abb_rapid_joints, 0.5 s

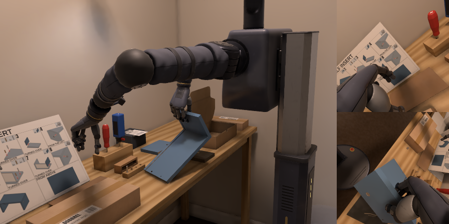R joints 86 21 -96 121 78 -79 12, 344 -19 219, 5 -48 -87, 3 88 -48, 9, tips 18 36 123, 22 62 125, 4 58 124, -12 56 121, -27 55 109. L joints 105 82 -127 113 50 -44 53, 494 411 183, -1 5 -100, -100 -4 0, 66, tips 15 -6 124, 24 -87 125, 7 -87 125, -10 -40 66, -21 -39 59. Torso joints 746. Base. Camera -384 1145 569, 56 -79 -23, -82 -57 -4
T_ROB_R: MoveAbsJ [86.3,20.7,-95.6,121.4,78.2,-78.8,11.8], vmax, fine, tool0;
T_ROB_R: g_MoveTo 9.0;
T_ROB_R: Set_thumb [18.3,36.0,123.2];
T_ROB_R: Set_index [21.9,61.8,125.2];
T_ROB_R: Set_middle [4.1,58.1,124.2];
T_ROB_R: Set_ring [-11.8,55.6,121.2];
T_ROB_R: Set_little [-27.1,55.2,108.9];
T_ROB_L: MoveAbsJ [105.4,81.5,-127.1,113.3,50.3,-43.7,52.6], vmax, fine, tool0;
T_ROB_L: g_MoveTo 66.0;
T_ROB_L: Set_thumb [15.3,-6.0,124.4];
T_ROB_L: Set_index [24.0,-86.8,125.4];
T_ROB_L: Set_middle [6.7,-87.1,125.1];
T_ROB_L: Set_ring [-9.6,-40.1,65.6];
T_ROB_L: Set_little [-21.2,-38.8,59.5];
Set_torso [746.5];
Set_base [0.0,0.0,0.0];

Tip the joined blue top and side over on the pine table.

T_ROB_R: MoveAbsJ [84.9,27.2,-96.8,121.4,76.8,-71.8,-2.2], vmax, fine, tool0;
T_ROB_R: g_MoveTo 0.0;
T_ROB_R: Set_thumb [14.4,71.0,104.2];
T_ROB_R: Set_index [19.9,39.8,115.2];
T_ROB_R: Set_middle [4.9,42.6,115.7];
T_ROB_R: Set_ring [-11.5,52.7,120.0];
T_ROB_R: Set_little [-26.6,55.3,108.8];
T_ROB_L: MoveAbsJ [104.7,81.8,-125.9,113.5,50.6,-44.1,52.2], vmax, fine, tool0;
T_ROB_L: g_MoveTo 66.5;
T_ROB_L: Set_thumb [15.3,-6.1,124.4];
T_ROB_L: Set_index [24.0,-86.9,125.4];
T_ROB_L: Set_middle [6.7,-87.3,125.1];
T_ROB_L: Set_ring [-9.7,-40.2,65.1];
T_ROB_L: Set_little [-21.1,-38.9,58.7];
Set_torso [744.7];
